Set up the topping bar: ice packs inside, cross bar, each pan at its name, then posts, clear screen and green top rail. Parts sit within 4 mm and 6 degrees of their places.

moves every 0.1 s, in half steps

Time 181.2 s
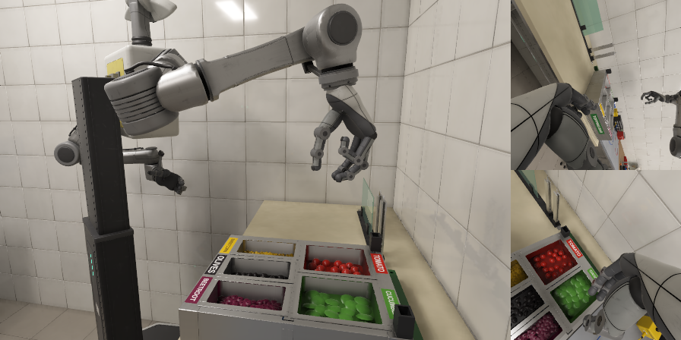C512 R534529399458590495589543513031t515527634i526574636m507574635r489544571e450497400 L416568544503477403410457507104t509510633i525388635m506387635r489387631e305549587

hold
hold
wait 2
R501500504
hold
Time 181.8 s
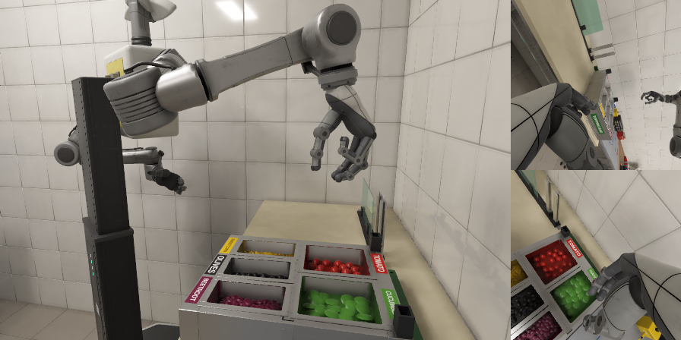C512 R534529399458590494589543513031t515527634i526574636m507574635r489544571e450498400 L416568544503477403410457507104t509510633i525388635m506387635r489387631e305549587

R499498504
hold
hold
R520498509
R541504516498502500500t500498501i500502500m500502500
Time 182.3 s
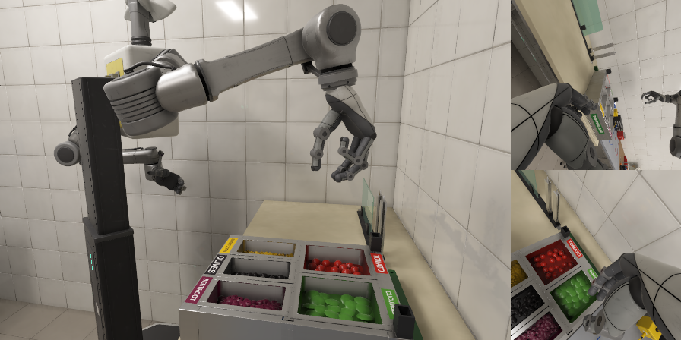C512 R535529399458590494590543513031t515527634i526574636m507574635r489544571e451497400 L416568544503477403410457507104t509510633i525388635m506387635r489387631e305549587

R566524525498506500500
R581548530500508500500i500502500m500502500
R590562531500510498500t500499500
R590568531500512498500
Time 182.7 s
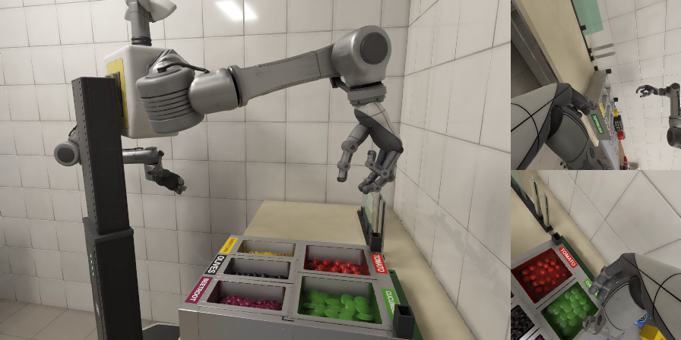C512 R550538404457590496590543508035t514525635i526576636m507576635r489544571e464497402 L416568544503477403410457507104t509510633i525388635m506387635r489387631e305549587

R588570532499514496500
R585570530499514496500
R581574528499514496500
R577580527499514496500
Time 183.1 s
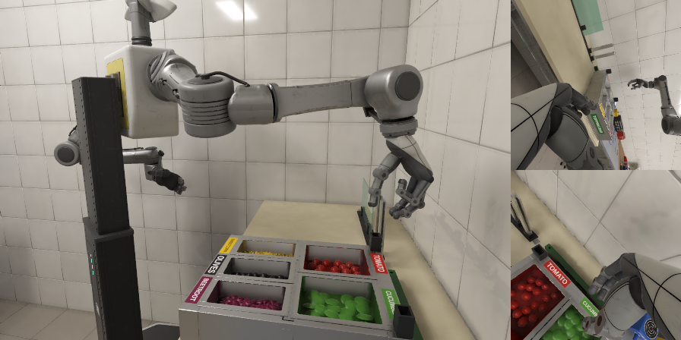C512 R568553410457590501590543500036t514525634i526576636m507576635r489544571e479501409 L416568544503477403410457507104t509510633i525388635m506387635r489387631e305549587

R568588524499514496500
R558596522499514496500
R547604517497512496500
R537608515497512496500
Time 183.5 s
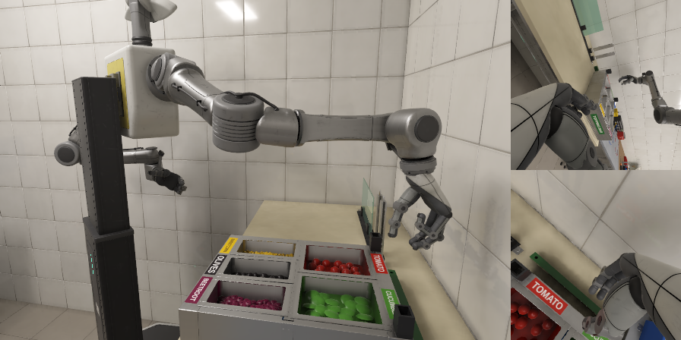C512 R579570414457590505590543492036t514524634i526576636m507576635r489544571e492509418 L416568544503477403410457507104t509510633i525388635m506387635r489387631e305549587

R526612512499514496500
R518614510499514496500
R509608507500510498500
R503598506498506498500
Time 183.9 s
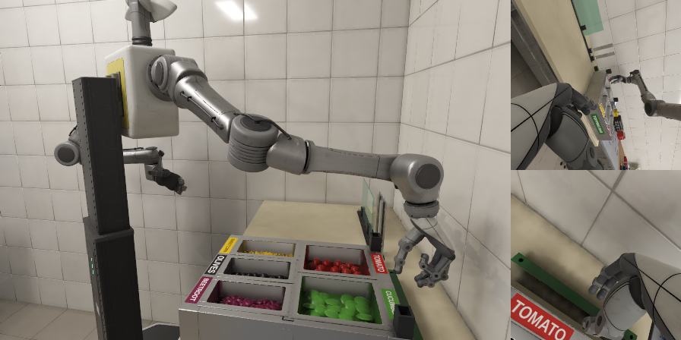C512 R585595416459591509589542483036t514524634i526576636m507576635r489544571e498521428 L416568544503477403410457507104t509510633i525388635m506387635r489387631e305549587

R501574504
R498548502
R496522501
hold
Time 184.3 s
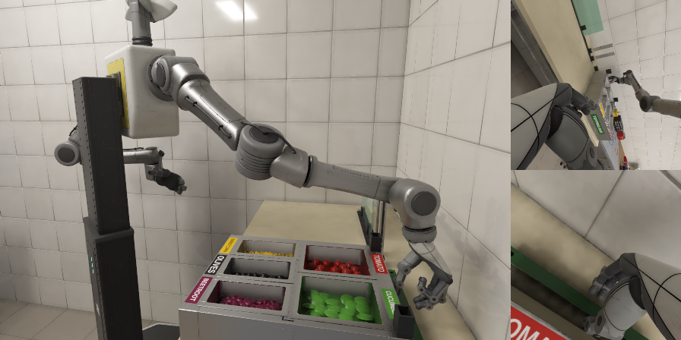C512 R586607416459591508589542481036t514524634i526576636m507576635r489544571e501526434 L416568545503477403410457507104t509510633i525388635m506387635r489387631e305549587

R496498501
hold
hold
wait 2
R496496501
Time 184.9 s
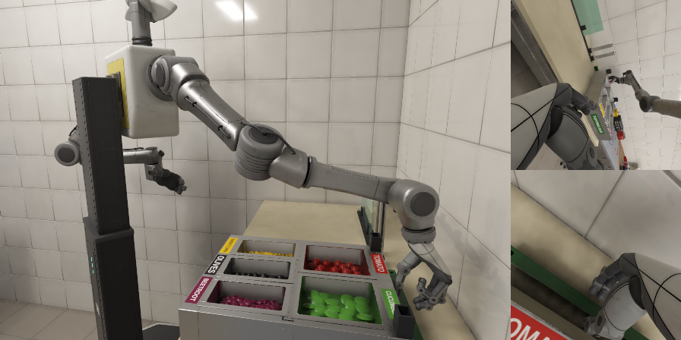C512 R586607416459591508589541481036t514524634i526576636m507576635r489544571e501526434 L416568544503477403410457507104t509510633i525388635m506387635r489387631e305549587

hold
hold
hold
R498508502
R496520503
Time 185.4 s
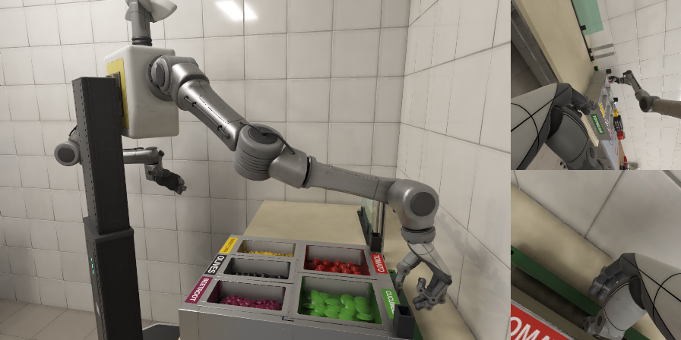C512 R586607416459591508589541481036t514524634i526576636m507576635r489544571e501526435 L416568544503477403410457507104t509510633i525388635m506387635r489387631e305549587

R496530503
R498534502t500503500i500497500m500498500
R498530502t501506500i500494500m500495500
R496524501i500494500
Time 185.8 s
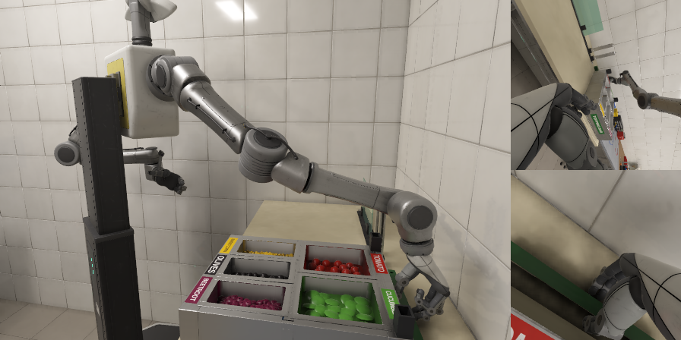C512 R585614416459591508589542481031t515527634i526574636m507574635r489544571e504529439 L416568544503477403410457507104t509510633i525388635m506387635r489387631e305549587

R496512501t501505500i500494500m500495500
R496504501t501504500i500498500m500495500
Rt500500499m500495500
Rt500502500i500498500m500499500
